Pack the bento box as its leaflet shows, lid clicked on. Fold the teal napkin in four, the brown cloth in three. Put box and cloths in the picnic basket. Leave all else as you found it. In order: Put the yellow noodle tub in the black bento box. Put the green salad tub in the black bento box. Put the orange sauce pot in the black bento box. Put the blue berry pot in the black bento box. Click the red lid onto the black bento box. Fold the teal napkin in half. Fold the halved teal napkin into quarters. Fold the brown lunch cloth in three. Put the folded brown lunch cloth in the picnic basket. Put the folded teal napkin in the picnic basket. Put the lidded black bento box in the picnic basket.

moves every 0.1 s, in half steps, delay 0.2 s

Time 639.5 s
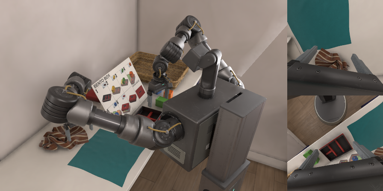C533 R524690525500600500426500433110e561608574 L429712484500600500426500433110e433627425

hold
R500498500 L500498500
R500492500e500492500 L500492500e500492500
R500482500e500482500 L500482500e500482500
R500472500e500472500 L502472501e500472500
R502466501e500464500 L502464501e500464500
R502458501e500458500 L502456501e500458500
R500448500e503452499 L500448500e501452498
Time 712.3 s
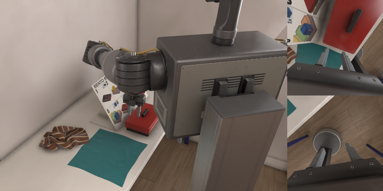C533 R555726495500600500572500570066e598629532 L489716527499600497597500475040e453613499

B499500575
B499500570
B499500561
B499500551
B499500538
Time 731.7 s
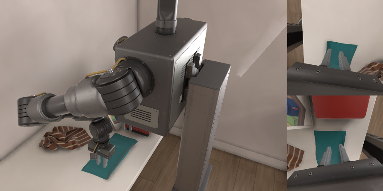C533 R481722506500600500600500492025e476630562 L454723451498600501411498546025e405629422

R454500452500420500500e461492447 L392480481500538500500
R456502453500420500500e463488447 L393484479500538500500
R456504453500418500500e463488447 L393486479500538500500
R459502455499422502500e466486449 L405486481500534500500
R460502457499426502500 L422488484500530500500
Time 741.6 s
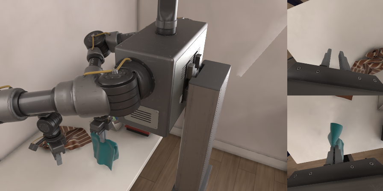C533 R458704465500600500544500590003e451611519 L413715443500600500444500583025e393611398

hold
hold
hold
hold
hold
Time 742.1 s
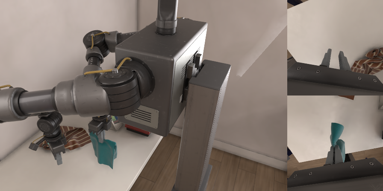C533 R458703464500600500544500590003e451611519 L413715444500600500444500583025e393611398

hold
hold
hold
hold
hold
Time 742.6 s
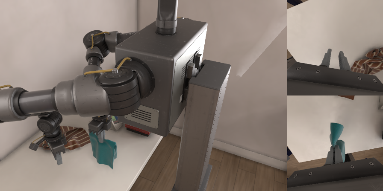C533 R458703464500600500544500590003e451611519 L413715444500600500444500583025e393611398

hold
hold
hold
hold
hold
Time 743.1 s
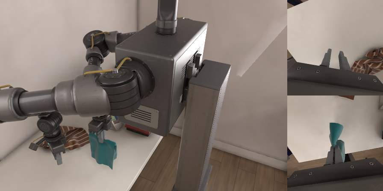C533 R458703464500600500544500590003e451611519 L413715444500600500444500583025e393611398

hold
hold
hold
hold
hold
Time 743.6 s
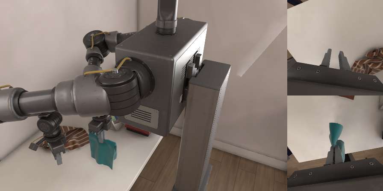C533 R458703464500600500544500590003e451611519 L413715444500600500444500583025e393611398

hold
hold
hold
hold
hold
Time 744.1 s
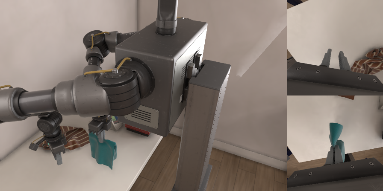C533 R458703464500600500544500590003e451611519 L413715444500600500444500583025e393611398

hold
R502518501
R502538505
R508558517497500501500
R514566533492500503500
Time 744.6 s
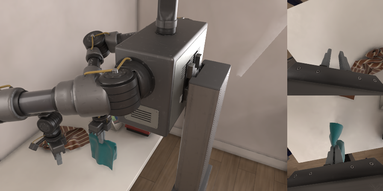C533 R458707464500600500544500590003e452613519 L413715444500600500444500583025e393611398

R525562551486500507500
R532552563482500509500
R536546570480500510500
R534550569482500509500e564542620
R533554568483500508500e573542613
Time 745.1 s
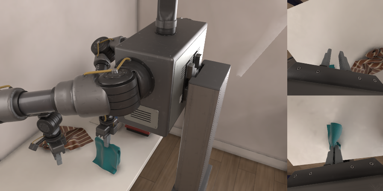C533 R463719474495600491544510589003e457623532 L413715444500600500444500583025e393611397

R531556563483500508500e581540606
R530558564485500509500e592542602
R531558563485500509500e609548597
R531556563486500507500e618550588
R529552557486500507500
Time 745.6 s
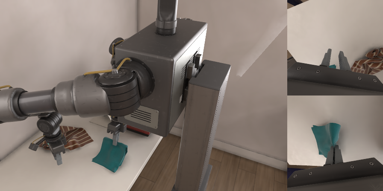C533 R471734491489597477542526587003e480635563 L413715444500600500444500583025e393611397

R521540545489500506500
R513526528491500505500
R507512514
hold
hold
